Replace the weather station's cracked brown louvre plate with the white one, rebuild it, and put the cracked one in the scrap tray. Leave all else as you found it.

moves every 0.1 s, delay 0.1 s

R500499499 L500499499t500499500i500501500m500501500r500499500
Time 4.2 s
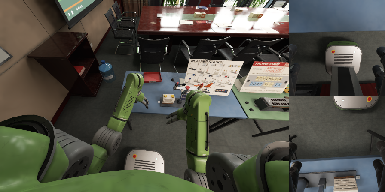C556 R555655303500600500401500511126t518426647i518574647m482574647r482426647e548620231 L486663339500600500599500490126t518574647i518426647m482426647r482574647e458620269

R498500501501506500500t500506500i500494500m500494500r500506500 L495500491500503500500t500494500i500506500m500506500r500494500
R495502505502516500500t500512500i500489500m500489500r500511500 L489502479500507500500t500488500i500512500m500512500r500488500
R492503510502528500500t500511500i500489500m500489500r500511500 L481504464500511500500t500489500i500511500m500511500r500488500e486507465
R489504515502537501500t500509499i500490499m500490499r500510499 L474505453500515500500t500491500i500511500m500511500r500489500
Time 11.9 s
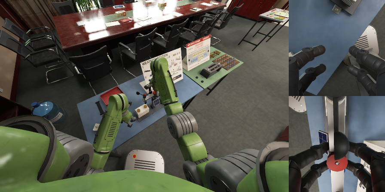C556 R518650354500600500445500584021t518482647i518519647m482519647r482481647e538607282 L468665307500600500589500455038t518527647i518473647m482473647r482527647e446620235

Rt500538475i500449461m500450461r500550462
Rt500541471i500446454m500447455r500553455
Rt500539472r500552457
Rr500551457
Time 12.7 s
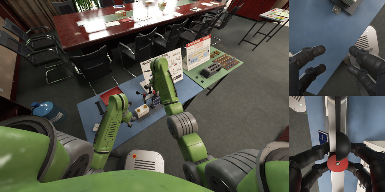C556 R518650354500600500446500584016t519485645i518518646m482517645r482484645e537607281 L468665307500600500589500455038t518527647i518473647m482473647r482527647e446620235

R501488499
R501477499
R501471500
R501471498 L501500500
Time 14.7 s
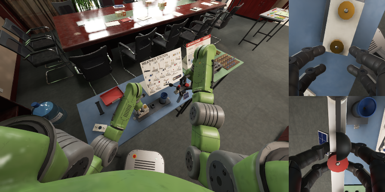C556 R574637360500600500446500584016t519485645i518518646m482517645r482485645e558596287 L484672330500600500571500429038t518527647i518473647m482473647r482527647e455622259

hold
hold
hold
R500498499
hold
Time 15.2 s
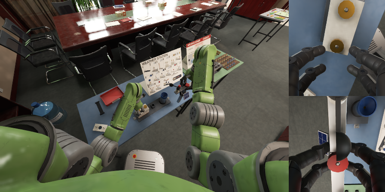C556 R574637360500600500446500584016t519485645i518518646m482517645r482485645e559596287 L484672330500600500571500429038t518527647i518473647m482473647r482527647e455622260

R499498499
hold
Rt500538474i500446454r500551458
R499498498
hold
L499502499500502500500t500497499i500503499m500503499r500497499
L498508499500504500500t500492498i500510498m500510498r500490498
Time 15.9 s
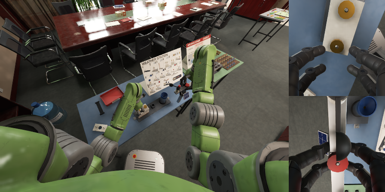C556 R574638360500600500446500584016t519485645i518518646m482517645r482484645e559596287 L484672330500600500571500429038t518527647i518473647m482473647r482527647e455622260

L498511499500506499500t500495500i500505500m500505500r500496500
L499512499500506499500t500492501i500507501m500507501r500493501
L499508499501505500500t500497501i500502501m500502501r500498501
L499504499t500495500i500504500m500504500r500496500
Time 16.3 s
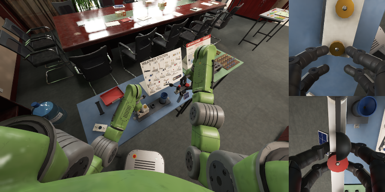C556 R574638360500600500446500584016t519485645i518518646m482517645r482484645e559596287 L484676330500600500565500424025t518520647i518479646m482479646r482521646e455624259

L500501498500492500500t500496499i500505499m500504499r500497499
L502500496500477500500t500490496i500514495m500512496r500488496
L504500495500462500500t500484493i500522491m500519492r500481492
L507499496500449500500t500483493i500524490m500518492r500481492
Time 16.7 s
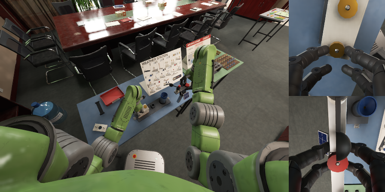C556 R574638360500600500446500584016t519485645i518518646m482517645r482484645e559596287 L484677330500600500574500433021t518518647i518481647m482486645r482515645e454625259

L509499497500441499500t500483493i500524490m500512494
L510499498500438499500
L509499500500438500500
L509499502500438500500
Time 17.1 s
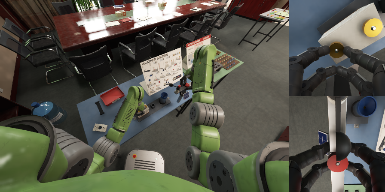C556 R574638360500600500446500584016t519485645i518518646m482517645r482484645e559596287 L488677329500600500600500507019t518517646i518482646m482494642r482505642e455629260

L508499504500438500500
L506499506500438500500
L505499507500438500500
L503499508501438500500
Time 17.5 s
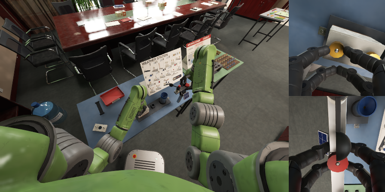C556 R574638360500600500446500584016t519485645i518518646m482517645r482484645e559596287 L491677331500600500557500582019t518517646i518482646m482494642r482505642e458633263

L501499508501438500500
L499499508500438499500
L497499508500439499500
L495499507500438500500e501503509
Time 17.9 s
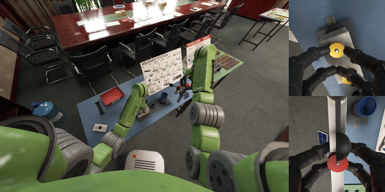C556 R574638360500600500446500584016t519485645i518518646m482517645r482484645e559596287 L492677334500600500471500596019t518517646i518482646m482494642r482505642e460637267

L493499505500438500500e500500506
L492499504500438500500e499499503
L491499502500438500500e498500502
L490499500500438500500e497500500
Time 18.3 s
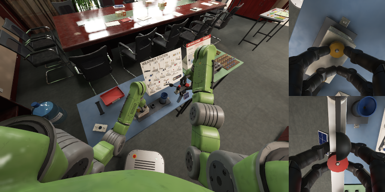C556 R574638360500600500446500584016t519485645i518518646m482517645r482484645e559596287 L489677337500600500407500538019t518517647i518482646m482494642r482505642e460638270

L490499498500438499500e496500498
L491499496500438499500e496499496
L492499494500438500500
L493499492500438500500
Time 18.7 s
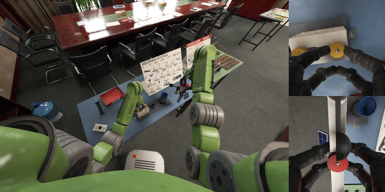C556 R574638360500600500446500584016t519485645i518518646m482517645r482484645e559597287 L485678337500600500413500451019t518518647i518482646m482494642r482505642e458638269

L495499492500443500500t500491497i500512496m500505498r500495498
L497499492500453500500t501500500i500501500m500501500r500499500
R500498499 L498499494500468500500t500501500i500499500m500499500r500501500
L499499496500485500500t500501500i500498500m500498500r500502500
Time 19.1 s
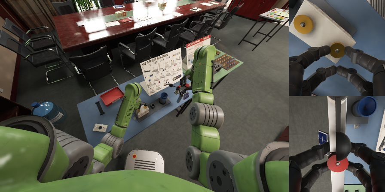C556 R574638360500600500446500584016t519485645i518518646m482517645r482484645e559597287 L483678334500600500475500403021t518519647i518482646m482494642r482506642e457642266

L500499500500504500500t500501500i500498500m500498500r500502500
Rt500537475i500446453m500447455 L500499503500522500500t500502500i500498500m500497500r500502500
L501500505500539500500t500505499i500496500m500491502r500510502
L503500506500552500500t500505499i500497500m500489503r500512503
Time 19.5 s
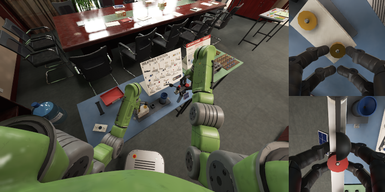C556 R574638360500600500446500584016t519485645i518518646m482517645r482484645e559597287 L483677334500600500480500402025t518521647i518480647m482492643r482508643e457642267

L506499506501559500500t500502500m500489503r500511503
L507499505501561500500t500499500r500507502
L508499503500562500500m500495501r500504501
L509499501500562500500r500503501
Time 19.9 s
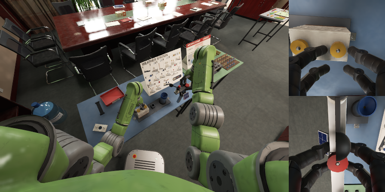C556 R574638360500600500446500584016t519485645i518517646m482517645r482484645e559597287 L485678337500600500412500452032t518525647i518477647m482479646r482520646e458638268

L510499498500562500500
L509499496501562500500
L508499495501562500500
L508500492500562500500m500495502
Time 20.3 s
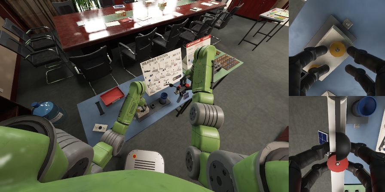C556 R574638360500600500446500584016t519485645i518517646m482517645r482484645e559597287 L489677337500600500408500539031t518524647i518476647m482481645r482523647e459635269

L506500491500562500500m500497501
L504499490500561500500m500499500
L502499489500561500500
L499499489500562500500
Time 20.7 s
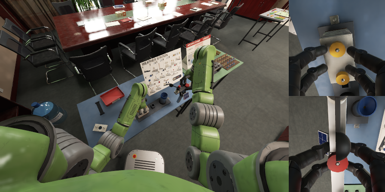C556 R574638360500600500446500584016t519485645i518517646m482517645r482484645e558597287 L492678334500600500473500596031t518524647i518476647m482476647r482523647e459632266

L497500489500562500500
L496500490500562500500
L494499491500562500500
L492499493500562500500
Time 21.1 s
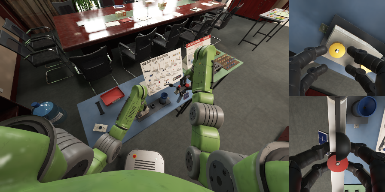C556 R574638360500600500446500584016t519485645i518517646m482517645r482484645e559597287 L491678330500600500558500581031t518524647i518476647m482476646r482523647e457628262

L491500495500562500500
L489500497500561500500
L489499498500562500500e497497497
L489499501501562500500e498502499
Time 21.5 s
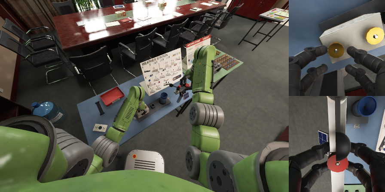C556 R574638360500600500446500584016t519485645i518517646m482517645r482484645e559597287 L488678329500600500600500506031t518524647i518476647m482476646r482523647e455624259

L491500502501556500500t500495500i500505500m500504500r500495500e499502501
L494499503500547500500
L496499502500532501500t500495500i500505500m500504500r500495500
L497500501500515500500t500495500i500501500m500504500r500495500
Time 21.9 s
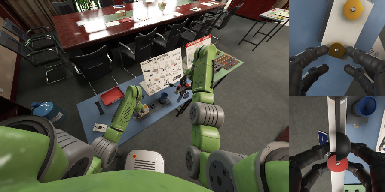C556 R574638360500600500446500584016t519485645i518517646m482517645r482484645e559596287 L484677330500600500573500432025t518520647i518479647m482479646r482520647e454623258

Lt501500500m500504501
Li500499500m500504501
Lt500493498i500510497m500506498r500493497
L500499499t500487495i500519493m500514493r500485493
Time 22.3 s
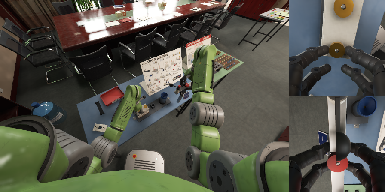C556 R574638360500600500446500584016t519485645i518517646m482517645r482484645e559596287 L484677330500600500564500423024t519519647i518479647m482483647r482516647e454623259

L500499499500498500500t500482493i500525490m500520490r500479490
L502499497500485500500t500483493m500515493r500485493
L504499496500470500500t500482493i500524490r500489495
L506499495501455500500
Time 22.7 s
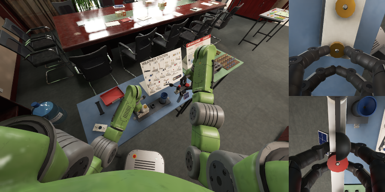C556 R574638360500600500446500584016t519485645i518517646m482517645r482484645e559596287 L484677330500600500570500428019t519517646i518482646m482493642r482504642e454623259

L508499495501445500500t500483493
L509499497500440500500
L509499499500439500500
L509499501500439500500
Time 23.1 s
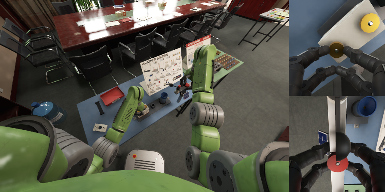C556 R574638360500600500446500584016t519485645i518517646m482517645r482484645e559596287 L487677329500600500600500494019t519517646i518482647m482493642r482504642e455627259

L509499503500439499500
L507499505500439499500
L506499506500439500500
L504499507500439500500
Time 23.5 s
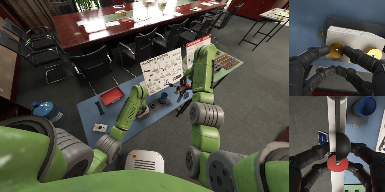C556 R574638360500600500446500584016t519485645i518517646m482517645r482484645e559596287 L491677330500600500568500573019t519517646i518482647m482493642r482504642e457631262

L503499508500439500500
Ri500446452 L500499508501439500500
L498499508501439500500
L496498508500439500500
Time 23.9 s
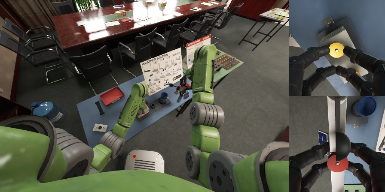C556 R574638360500600500446500584016t519485645i518517646m482517645r482484645e559596287 L492677334500600500486500599019t519517647i518482647m482493642r482504642e459635267

L495498507500439499500
L493499505501439500500e500504506
L492499504500439500500e499500504
L491499501500439500500e498499502
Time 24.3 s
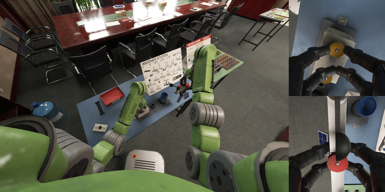C556 R574638360500600500446500584016t519485645i518517646m482517645r482484645e559596287 L490677337500600500415500552019t519517647i518482647m482493642r482504642e460638269

L491499499500439500500e497499500
L491499498501439500500e497499498
L491499496501439500500
L492498493500439500500
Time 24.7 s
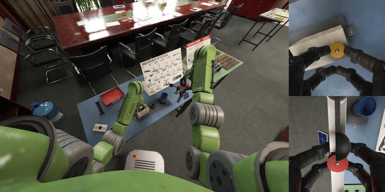C556 R574638360500600500446500584016t519485645i518517646m482517645r482484645e559597287 L486677338500600500405500468019t519518647i518482647m482493642r482504642e459638269

L493499492500439499500
L495499491500439499500
L497498490500441500500t500486495i499518493m500508497r500492497
L499499491500448500500t500495499i500506498m500503499r500497499
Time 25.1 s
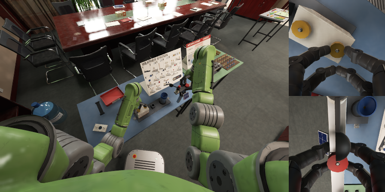C556 R574638360500600500446500584016t519485645i518517646m482517645r482484645e559597287 L483677335500600500455500411019t518518647i518483647m482493642r482504642e457642267

L500499493500460500500t500501500i500499500m500499500r500501500
L500499495500477500500t500501500
L500499498500494500500t500501500i500498500m500498500r500502500
L499500501500514500500t500502500i500498500m500498500r500502500
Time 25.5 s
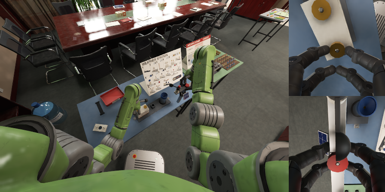C556 R574638360500600500446500584016t519485645i518517646m482517645r482484645e559597287 L483677332500600500522500402023t518520647i518480647m482491643r482506643e457643265

L499500504500530500500t500505499i500495499m500493501r500508501
L500499507500545500500i500497499m500490502r500512502
L501499508500556500500t500502500i500498500m500490503r500513503
L503499508501561500500m500492502r500510503
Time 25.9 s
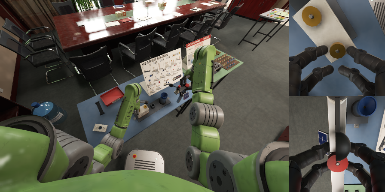C556 R574638360500600500446500584016t519485645i518517646m482517645r482484645e559597287 L483677334500600500484500401031t518524647i518477646m482485644r482513644e457641266

L505499506501562500500t500499500
L507499505500562500500m500497501r500503501
L508499503500562500500
L509499501500562500500r500501500
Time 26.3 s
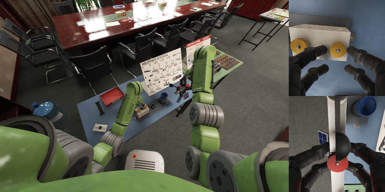C556 R574638360500600500446500584016t519485645i518517646m482517645r482484645e559597287 L485677337500600500413500450031t518524647i518476647m482478646r482522646e458638268

L509499499500562500500r500501500
L509499497500561500500
L509500495501561500500
L508500493500561500500m500497501
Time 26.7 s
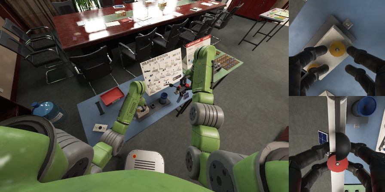C556 R574638360500600500446500584016t519485645i518517646m482517645r482484645e559597287 L489677338500600500407500536031t518523647i518476647m482479646r482523646e459634269

L506500491500562500500m500496501
L504499490500562500500
L502499489500561500500
L499499489500561500500m500500499
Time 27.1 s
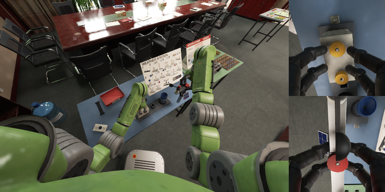C556 R574638360500600500446500584016t519485645i518517646m482517645r482484645e558597287 L492677334500600500470500595031t518523647i518476647m482476647r482523646e459631266

L499499489500562499500m500501500
L497500490500562500500
L495499491500562500500
L492500492500562500500
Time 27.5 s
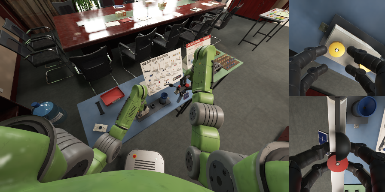C556 R574638360500600500446500584016t519485645i518517646m482517645r482484645e559597287 L492677331500600500546499589031t518523647i518476647m482477647r482523646e457627262

Rt499537476i501446451m501447454r501551459 L490500494500561500500
L489499496500561501500e497497496
L489499499500562501500e498501498
L490499501500562500500e499502500
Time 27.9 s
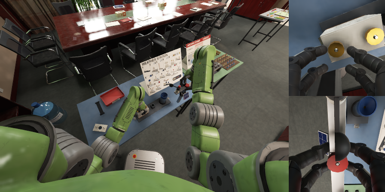C556 R574638360500600500446500584016t518485645i518517645m482517645r482484645e559597287 L488677329500600500600500509031t518523647i518476647m482477647r482523646e455624259

L491499503500560500500t500497500i500503500m500503500r500498500
L492500503500552500500t500495500i500506500m500505500r500496500
L494500503500541500500t500495500m500505500r500496500
L497499502500523500500t500495500i500506500m500506500r500496500e501499503
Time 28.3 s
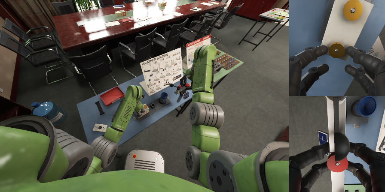C556 R574638360500600500446500584016t518485645i518517645m482517645r482484645e559596287 L485677330500600500579500438028t518522647i518478647m482478647r482523646e454623259

L499499500500508500500t500499500i500501500r500496501
Lt500498499i500503499m500501499r500498500
Lt500492497i500511496m500508497r500492497
Lt500486495i500520492m500516493r500485493
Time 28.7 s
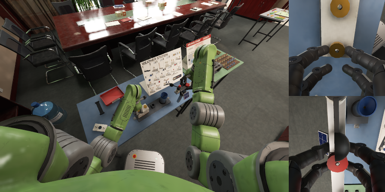C556 R574637360500600500446500584016t518485645i518517645m482517645r482484645e559596287 L484676331500600500558500418023t518519647i518480647m482484647r482518647e455622259

Lt500482493i500526489m500521491r500480491
L499498498i500525489m500515493r500486493
Lt500482493i500526489r500489495
hold
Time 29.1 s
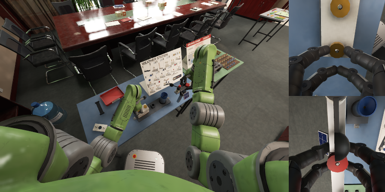C556 R574637360500600500446500584016t518485645i518517645m482517645r482484645e559596287 L484676330500600500558500418020t518517647i518482647m482496642r482507642e454622259

hold
L501498496500485500500
L503499495500469500500
L505499494501454500500
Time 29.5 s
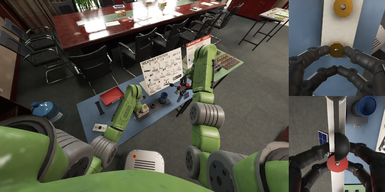C556 R574637360500600500446500584016t518485645i518517645m482517645r482484645e559596287 L484676330500600500569500427019t518517647i518481647m482496642r482507642e454622259

L507498494501444500500
L509499496500439500500
L509499498500438499500
L509498500500438499500
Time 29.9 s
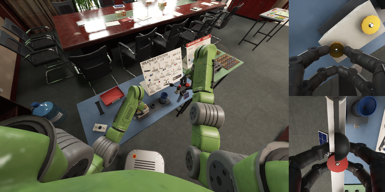C556 R574637360500600500446500584016t518485645i518517645m482517645r482484645e559596287 L487676328499600500600501499019t518517647i518482647m482496642r482507642e455626259

L509499502500438500500
L508499504500438500500
L507498505501439500500t500484493i500524489r500490496
L505498507501438500500
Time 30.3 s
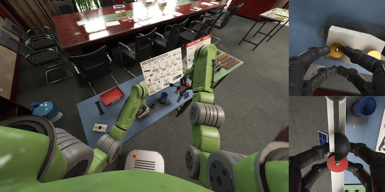C556 R574637360500600500446500584016t518485645i518517645m482517645r482484645e559596287 L491676330500600500563500577019t518517647i518482647m482496642r482507642e457631262

L503499508500438500500i500524490m500509496r500491496
L501498508500438499500
L499498508501438499500
L496499508501439500500
